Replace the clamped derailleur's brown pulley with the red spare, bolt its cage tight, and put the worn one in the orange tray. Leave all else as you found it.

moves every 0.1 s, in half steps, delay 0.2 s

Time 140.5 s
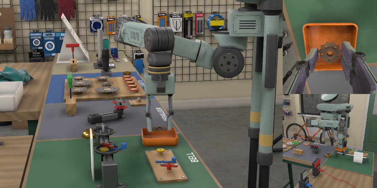C513 R511599577500600500400500498042e488541664

R500524498
R500516500
R500510500
hold
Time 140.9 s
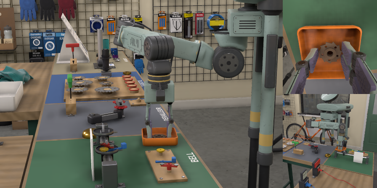C513 R511605576500600500400500499042e487544664

R500502500
hold
hold
R500500500500500500510
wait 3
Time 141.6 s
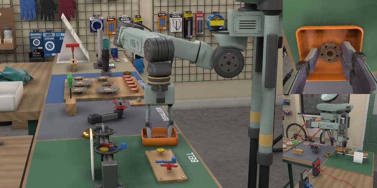C513 R511606576500600500400500499042e487544664

hold
hold
hold
hold
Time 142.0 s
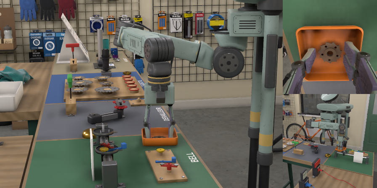C513 R511606576500600500400500499052e487544664

R500496500
R500488500
R500474500
R500460500
R500448500500500500528
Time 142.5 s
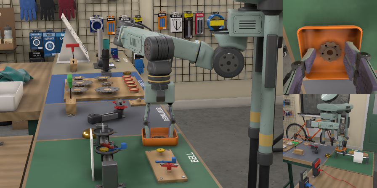C513 R511604576500600500400500499052e487544664

R500440500
R500434500
R500434500
R500438500
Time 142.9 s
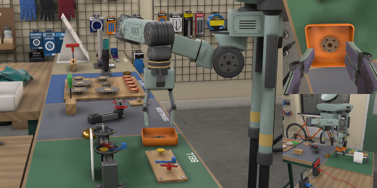C513 R511593576500600500400500499060e489539664

R500450500
R500464500
R500474500
R502484500
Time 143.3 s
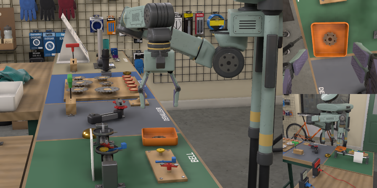C513 R511581576500600500400500499080e491533664

R500494500
hold
hold
hold
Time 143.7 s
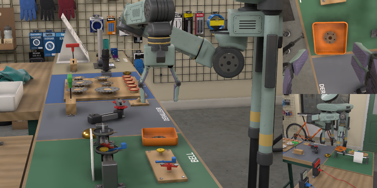C513 R511578576500600500400500499080e492531664

hold
hold
hold
hold
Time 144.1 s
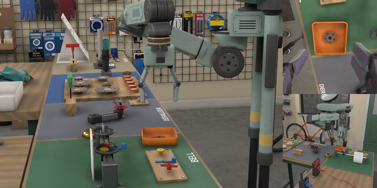C513 R511578576500600500400500499080e492532664

hold
hold
hold
hold
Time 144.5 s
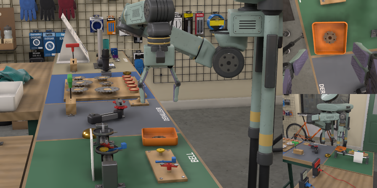C513 R511578576500600500400500499080e492532664

done
